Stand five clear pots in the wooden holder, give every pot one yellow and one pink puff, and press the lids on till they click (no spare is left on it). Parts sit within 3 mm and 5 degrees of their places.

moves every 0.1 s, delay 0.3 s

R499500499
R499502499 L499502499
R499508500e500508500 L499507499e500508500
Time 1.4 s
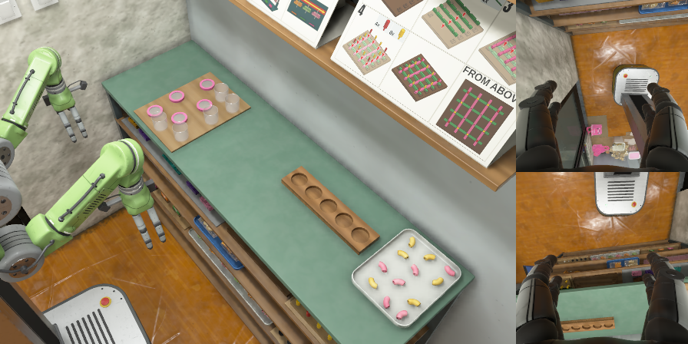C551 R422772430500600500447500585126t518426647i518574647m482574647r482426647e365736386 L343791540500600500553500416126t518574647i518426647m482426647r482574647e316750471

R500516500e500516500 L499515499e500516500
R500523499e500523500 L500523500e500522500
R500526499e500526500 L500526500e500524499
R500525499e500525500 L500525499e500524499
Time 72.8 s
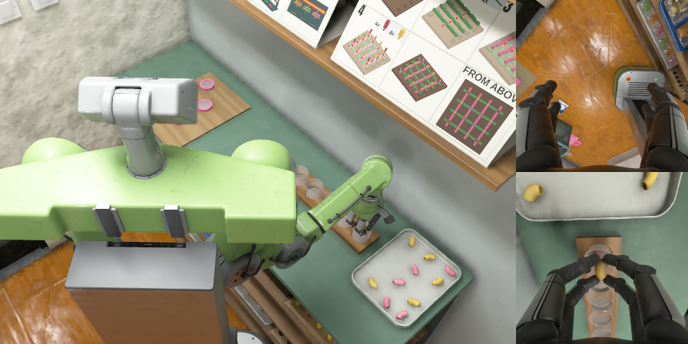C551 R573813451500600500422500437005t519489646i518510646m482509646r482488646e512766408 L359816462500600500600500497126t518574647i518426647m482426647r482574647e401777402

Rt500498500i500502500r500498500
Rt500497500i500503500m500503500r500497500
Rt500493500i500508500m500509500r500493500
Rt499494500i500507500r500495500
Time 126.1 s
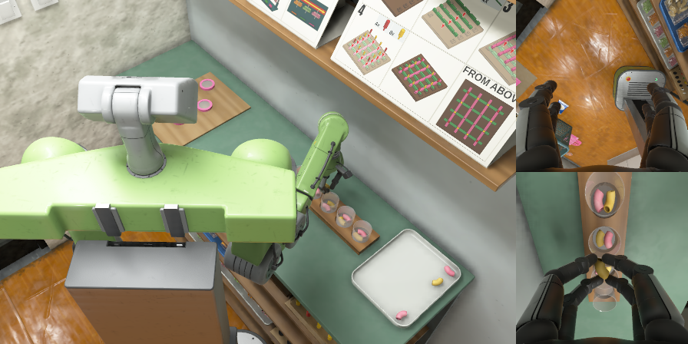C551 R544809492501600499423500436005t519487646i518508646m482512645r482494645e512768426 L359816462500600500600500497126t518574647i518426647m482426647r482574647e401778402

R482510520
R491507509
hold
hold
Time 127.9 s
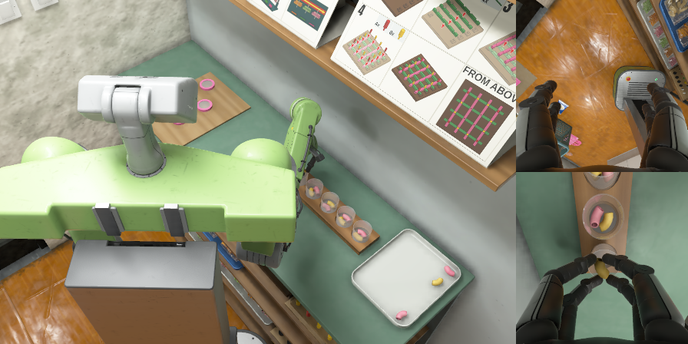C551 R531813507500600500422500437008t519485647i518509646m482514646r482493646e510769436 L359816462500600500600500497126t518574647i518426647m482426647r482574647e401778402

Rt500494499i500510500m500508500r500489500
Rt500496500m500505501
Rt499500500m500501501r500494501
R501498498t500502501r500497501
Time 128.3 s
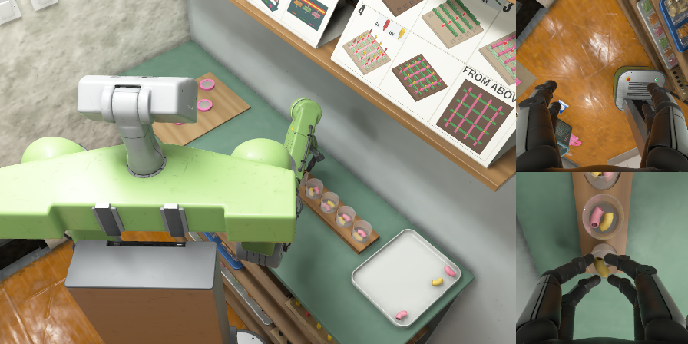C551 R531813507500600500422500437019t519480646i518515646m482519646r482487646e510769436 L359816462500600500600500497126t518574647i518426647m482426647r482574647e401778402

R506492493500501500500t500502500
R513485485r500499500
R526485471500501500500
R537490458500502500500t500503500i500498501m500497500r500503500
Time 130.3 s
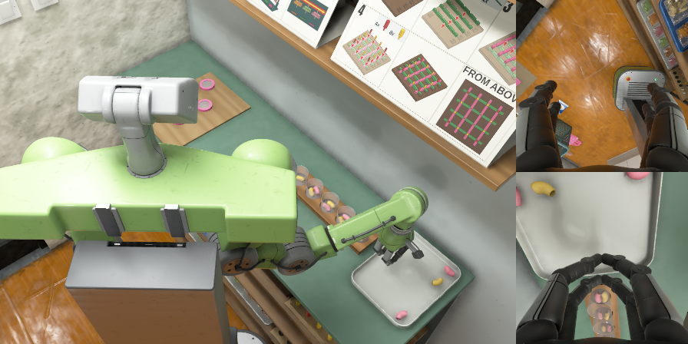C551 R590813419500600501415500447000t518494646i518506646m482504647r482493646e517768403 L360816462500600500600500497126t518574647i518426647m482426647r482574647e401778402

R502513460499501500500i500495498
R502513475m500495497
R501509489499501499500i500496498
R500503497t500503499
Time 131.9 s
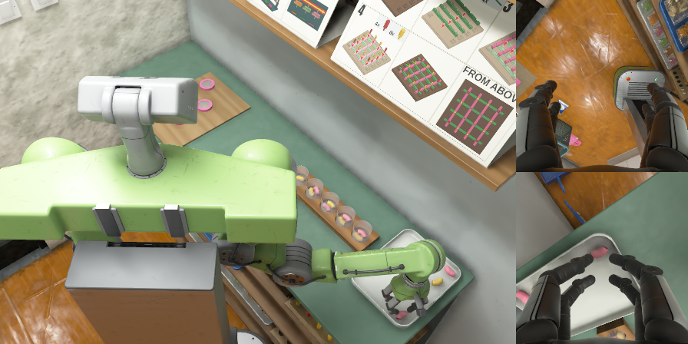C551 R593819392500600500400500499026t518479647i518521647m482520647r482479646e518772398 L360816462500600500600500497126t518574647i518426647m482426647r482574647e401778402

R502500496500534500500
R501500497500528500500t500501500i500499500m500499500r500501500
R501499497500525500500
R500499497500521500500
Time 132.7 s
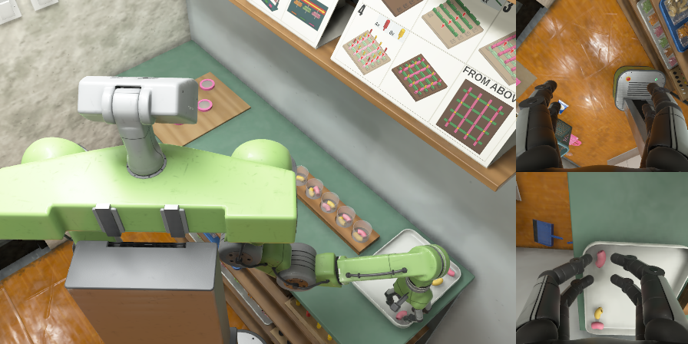C551 R595819389500600500434500575025t518479646i518520646m482521647r482479646e521775397 L360816462500600500600500497126t518574647i518426647m482426647r482574647e401778402

hold
hold
hold
R499499500
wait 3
R499500501500490500500t500505500i500495500m500495500r500504500
R498500502500479500500
R498500502500471500500t500505500i500495500m500495500r500504500
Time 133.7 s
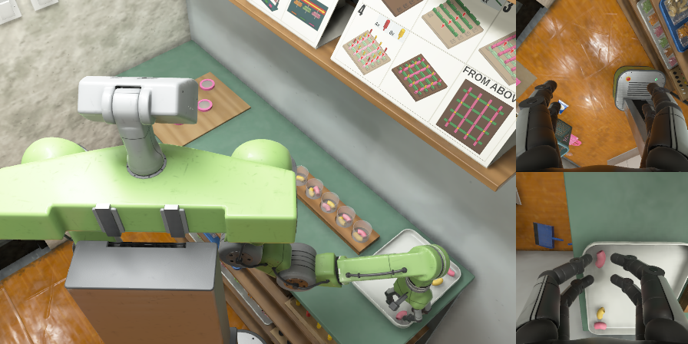C551 R594819389500600500435500576025t518479646i518520646m482521647r482479646e521775397 L360816462500600500600500497126t518574647i518426647m482426647r482574647e401778402

R498499503500467500500t500505500i500495500m500495500r500504500
R497499504500464500500t500505500i500495500m500495500r500504500
R497499504500461499500t500505500i500495500m500495500r500504500
R497500504500459499500t500505500i500495500m500495500r500504500
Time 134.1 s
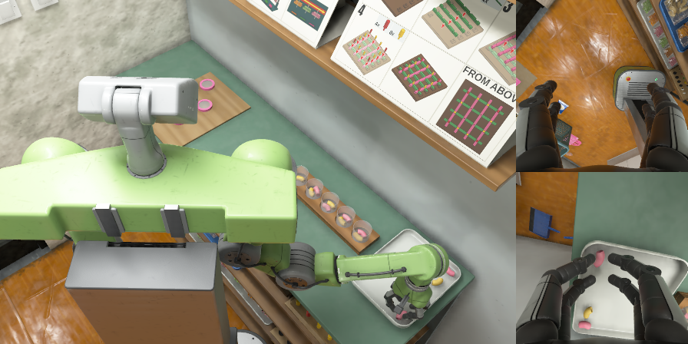C551 R594819390500600500414500551015t518485646i518516647m482516647r482483646e520774398 L360816462500600500600500497126t518574647i518426647m482426647r482574647e401778402

R497500503500460500500t500505500i500495500m500495500r500504500
R497500503500466500500t500505500i500495500m500495500r500504500
R498499502500471500500t500504500i500495500m500495500r500505500
R498499502500476500500m500496500r500505500
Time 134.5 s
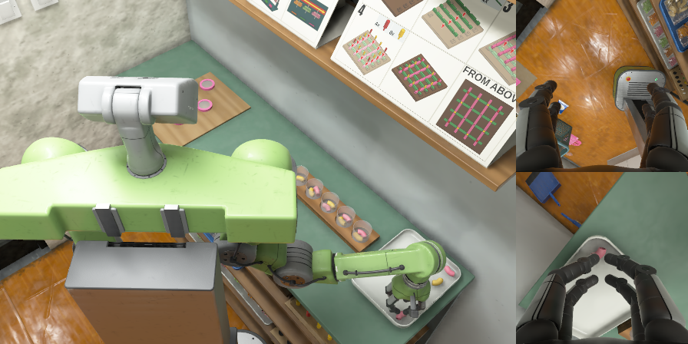C551 R593819392500600500400500496003t518491646i518510647m482510647r482487646e518772398 L360816462500600500600500497126t518574647i518426647m482426647r482574647e401778402

R499500502500480500500r500505500
R499500501500487500500t500503499i500496498m500497499r500502499
Rt500505498i500492497m500493497r500505498
hold
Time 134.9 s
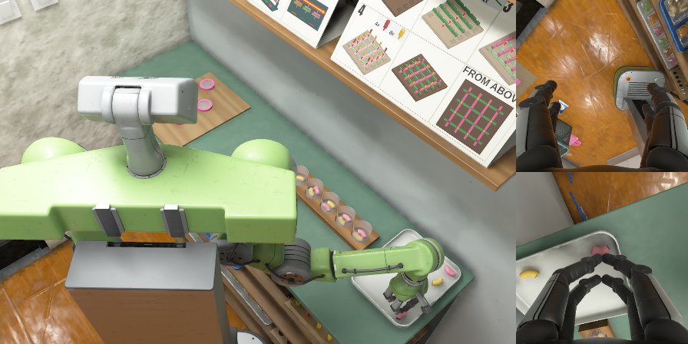C551 R592819393500600500410500457000t518494647i518507648m482506647r482492647e517770398 L360816462500600500600500497126t518574647i518426647m482426647r482574647e401778402

Rt500505498r500505498
R500501499
R503507493i500493497
R507514488500499500500
R507518488500498500500
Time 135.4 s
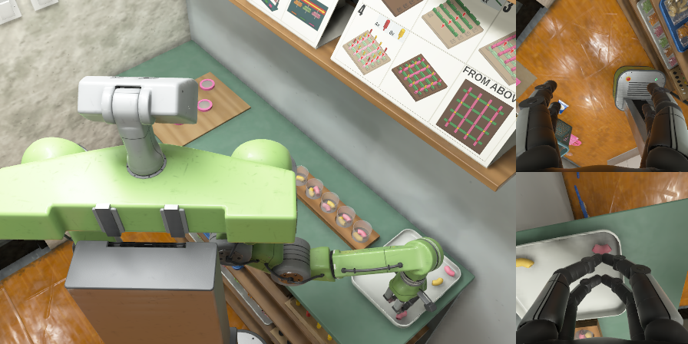C551 R592819394500600500413500450000t518494647i518506647m482505647r482492647e517770398 L360816462500600500600500497126t518574647i518426647m482426647r482574647e401778402

R505517492t500504498
R502511495i500494497
R500504498500500499500m500495498
R498501501t500504498
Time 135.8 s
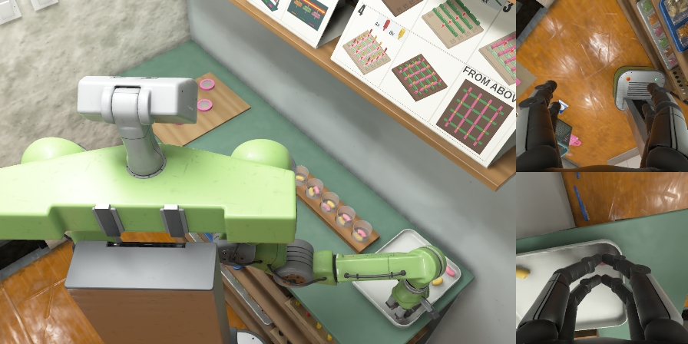C551 R594825390499600500414499448000t518494647i518506647m482505647r482492647e519772397 L360816462500600500600500497126t518574647i518426647m482426647r482574647e401778402

R498500504r500504498
R498499507t500503498
R498499508
R498500509t500507497i500490495m500491495r500509496
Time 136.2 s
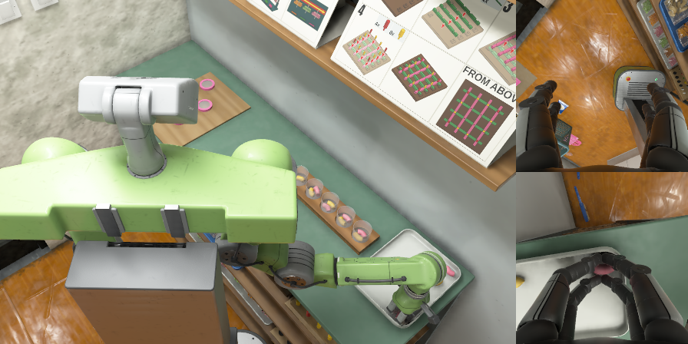C551 R595827389500600500414500448000t518494647i518506647m482505647r482492647e519773397 L360816462500600500600500497126t518574647i518426647m482426647r482574647e401778402

R498499508t500510495i500486493m500487493r500513494
R498497503i500486493m500487493
R499493499i500486493
R500489498t500510496
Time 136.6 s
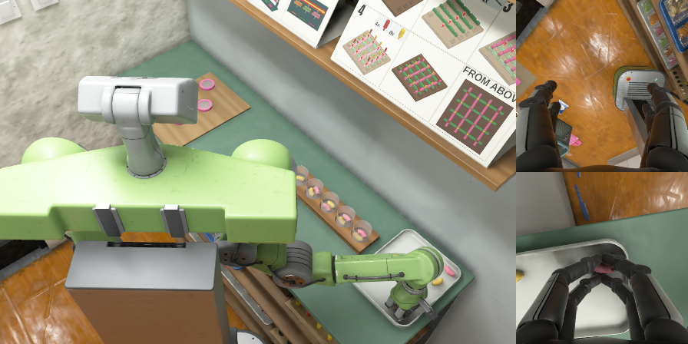C551 R594827393500600500414500448000t518494646i518506647m482504646r482492646e518773398 L360816462500600500600500497126t518574647i518426647m482426647r482574647e401778402

R500486499500502500500i500485493
R500489499500510500500t500504497i500492495m500494496r500507496
R500493499500521500500t500494499i500504499m500506499r500497499
R500496499500532500500t500487500i500513500m500514500r500489500
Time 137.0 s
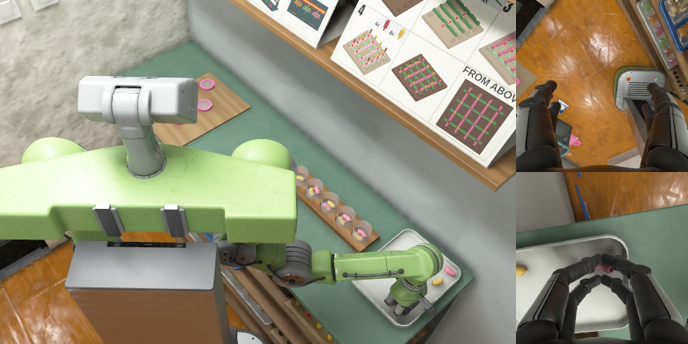C551 R594824393500600500414500448000t518495646i518506647m482504646r482493646e518772398 L360816462500600500600500497126t518574647i518426647m482426647r482574647e401778402

R500496500500540500500t500487501i500514501m500514501r500488501
R500497500500544500500i500511501
R500497500500545500500t500497500i500504500r500496501
R499497499501545500500i500501500
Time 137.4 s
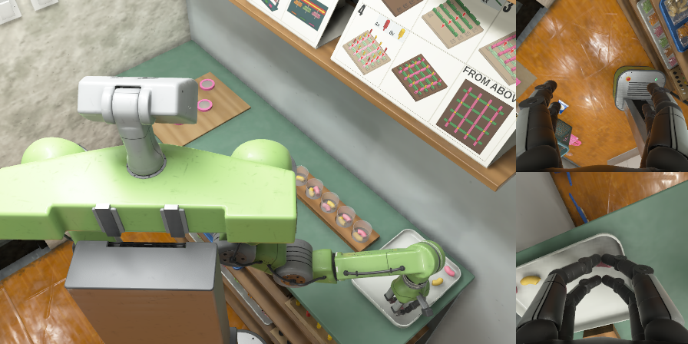C551 R594821393500600500402500481010t518486646i518512646m482512645r482488646e519773398 L360816462500600500600500497126t518574647i518426647m482426647r482574647e401778402

R499497499501544500500
R500497499500539500500
R500497500500533501500
R500498500500528501500
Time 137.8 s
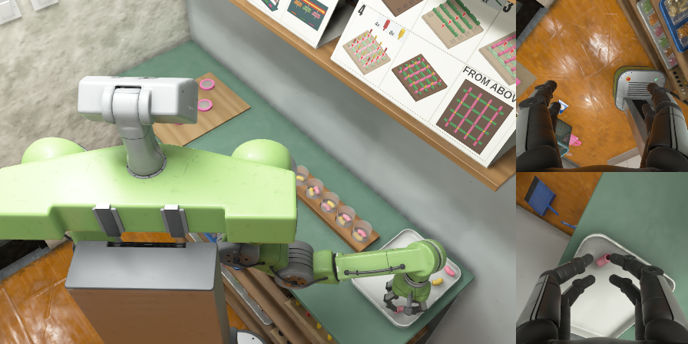C551 R594820393501600500411500545022t518481646i518519646m482519646r482481647e519775398 L360816462500600500600500497126t518574647i518426647m482426647r482574647e401778402

R500498499500524500500
R499499499500514500500
hold
hold
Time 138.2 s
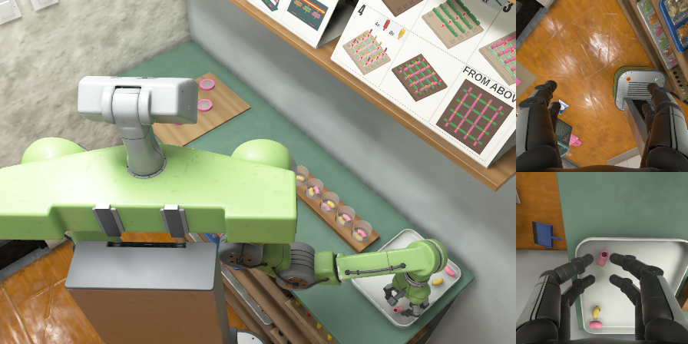C551 R594819393500600500441500581022t518481646i518519647m482519646r482481647e520776398 L360816462500600500600500497126t518574647i518426647m482426647r482574647e401778402

R499500500500500500500
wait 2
R499508499500496500500t500498500i500502500m500502500r500498500
R499517499500493500500
R499519499500494500500
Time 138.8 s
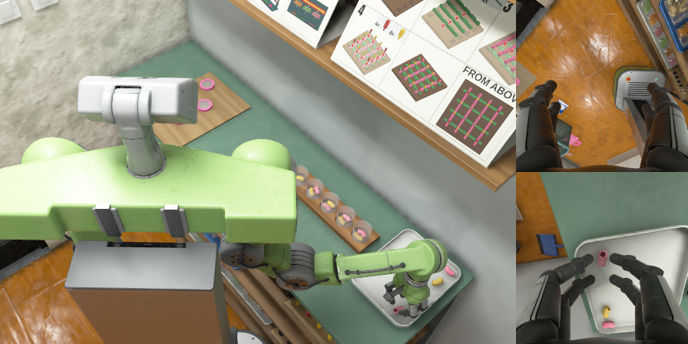C551 R594819393500600500448500586022t518481646i518519647m482519646r482481647e520776398 L360816462500600500600500497126t518574647i518426647m482426647r482574647e401778402

R499516499500496499500t500503500i500497500m500497500r500504500
R499511499t500504500i500495500m500495500r500506500
R499505500500499500500t500504500
R499501500t500504500i500495500m500495500r500506500
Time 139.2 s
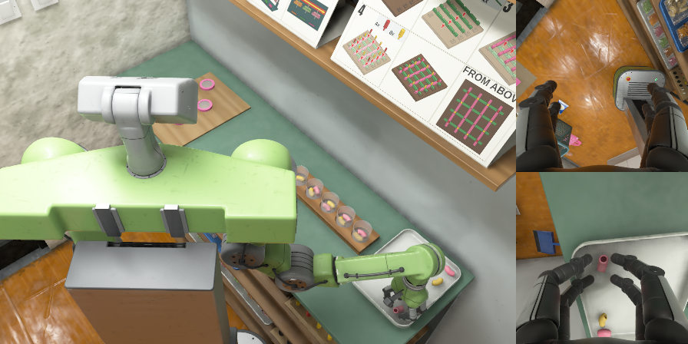C551 R594825393500600500442500582026t518479646i518521647m482521646r482479647e519779398 L360816462500600500600500497126t518574647i518426647m482426647r482574647e401778402

Rt500504500i500495500m500495500r500506500
Rt500504500i500495500m500495500r500506500
Rt500504500i500495500m500495500r500506500
Rt500504500i500495500m500495500r500506500
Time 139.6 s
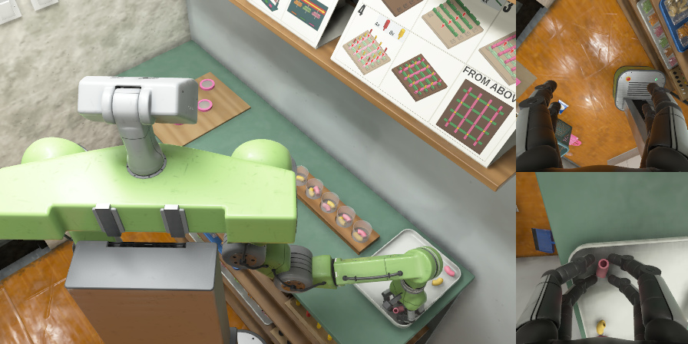C551 R594827393500600500441500581015t518485646i518515647m482515647r482486647e519780398 L360816462500600500600500497126t518574647i518426647m482426647r482574647e401778402

Rt500501500i500498499m500498499r500503499
Rt500504498i500493497m500493497r500508496
Rt500507496i500488494m500488494r500512493
R500500499t500509496i500487494m500487494r500513493
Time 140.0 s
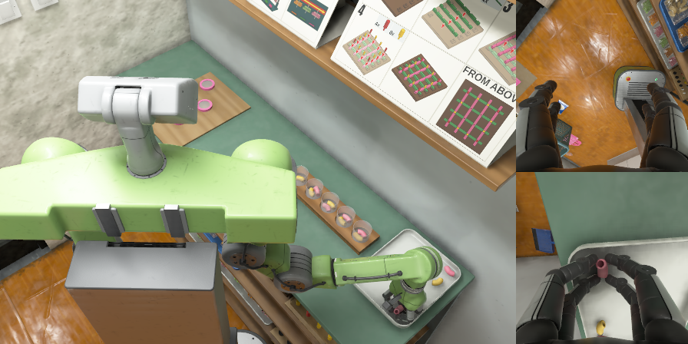C551 R594827393500600500441500581008t518488647i518512647m482512647r482491648e519780398 L360816462500600500600500497126t518574647i518426647m482426647r482574647e401778402

Rr500511495
Rm500491496r500509496
hold
R499497500
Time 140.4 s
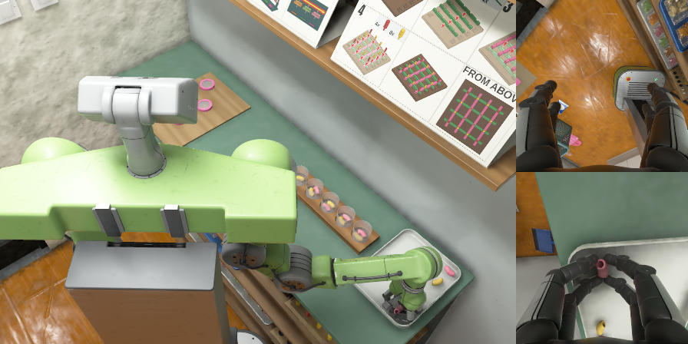C551 R594828392500600500441500581005t519489646i518510646m482508645r482494645e519780398 L360816462500600500600500497126t518574647i518426647m482426647r482574647e401778402

R499486503500499500500t500505498i500492497m500496499r500504499
R498474508500497500500
R496467522500492500500m500495498
R494467537500487500500t499506497i500490496m500493497r500506497
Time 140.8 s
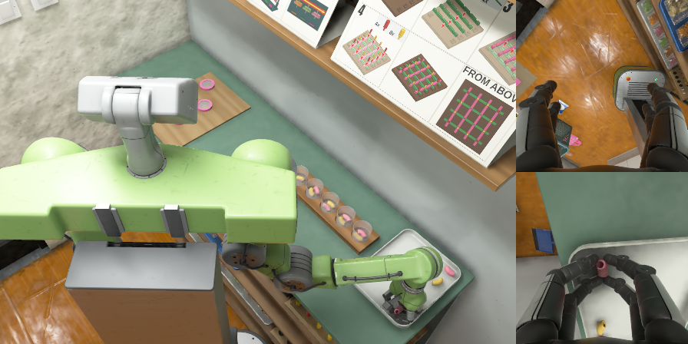C551 R594827393500600500441500581005t519489646i518510646m482508645r482495645e519779398 L360816462500600500600500497126t518574647i518426647m482426647r482574647e401778402

R492475551501483500500t499507497i500488495m500492496r500508496
R490484559501479501500t499508497m500491496
R488491563500478501500
R487495564500478500500
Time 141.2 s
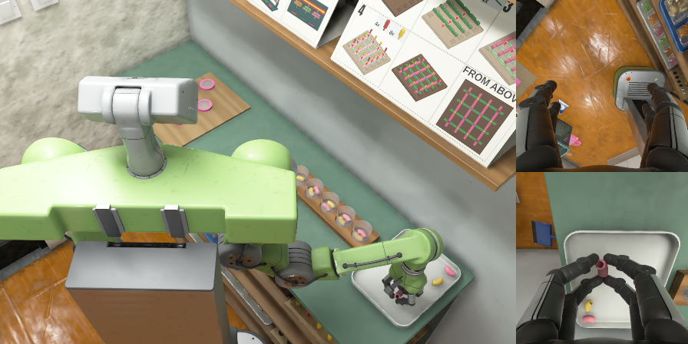C551 R592814404501600499430501572005t519489646i518510646m482508645r482494645e518774401 L360816462500600500600500497126t518574647i518426647m482426647r482574647e401778402

R482498563501477500500
R477499561501477501500
R471498558501478501500
R468497557502478500500
